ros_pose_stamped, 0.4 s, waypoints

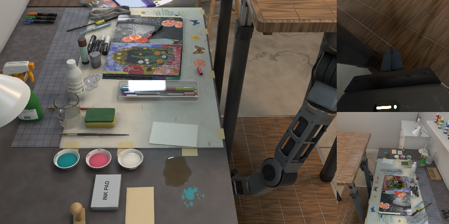R 138 -206 173, -58 51 -64, 67 74 -1, 6. Camera 1245 -527 1643, -74 1 -67, 1 100 0
pose: {position: {x: 0.1380, y: -0.2063, z: 0.1728}, orientation: {x: -0.328, y: -0.843, z: -0.148, w: 0.401}}
gripper: {position: 0.0060}

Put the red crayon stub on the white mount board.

pose: {position: {x: 0.1383, y: -0.2067, z: 0.2172}, orientation: {x: -0.326, y: -0.844, z: -0.146, w: 0.401}}
